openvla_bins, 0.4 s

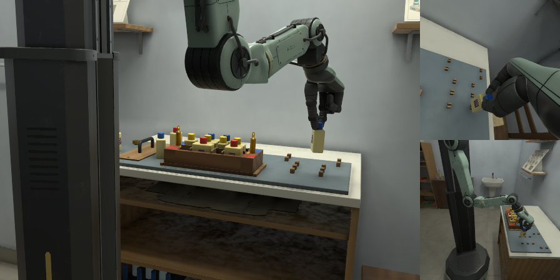R 299 -48 1138, -1 98 19, 70 -13 70, 5, tips 19 38 148, 22 72 150, 8 53 78, -14 50 70. Base. Camera 327, 3 -98 -19

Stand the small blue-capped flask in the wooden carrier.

56 96 153 130 59 115 0 128 128 128 128 128 128 128 129 127 128 128 128 128 128 128
